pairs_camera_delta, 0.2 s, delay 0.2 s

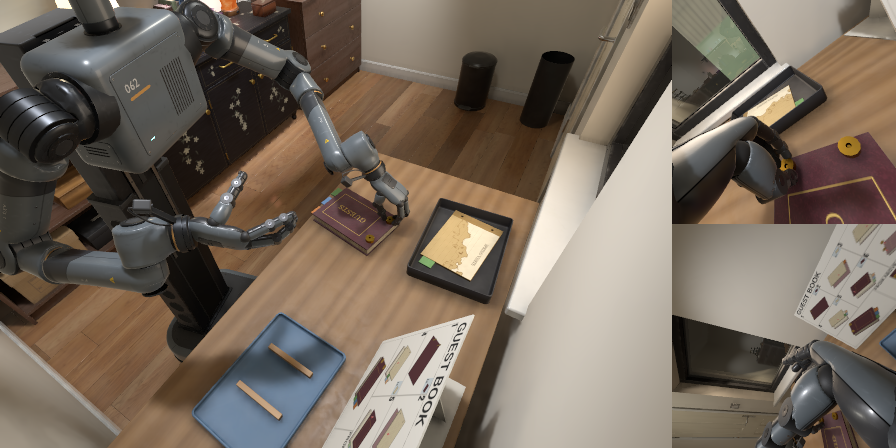R -125 -45 661, 65 -69 32, 75 64 -13, 96, tips 17 -13 122, 29 106 123, 6 107 125, -18 107 121. L 150 -18 1052, 2 68 73, -90 -30 30, 12, tips 21 -35 122, 25 -66 124, 6 -61 123, -14 -43 56. Camera 812, -5 -68 -73

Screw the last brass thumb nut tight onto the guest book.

R: position x=-1 y=+0 z=+0 | L: position x=+0 y=-2 z=-1 rotation rx=+0.5 ry=+12.2 rz=+12.5 grip=-12 thumb thumb_x=-2 thumb_y=-33 thumb_z=-17 index index_x=-2 index_y=+24 index_z=-9 middle middle_x=+0 middle_y=+14 middle_z=-7 ring ring_x=+0 ring_y=+1 ring_z=+1
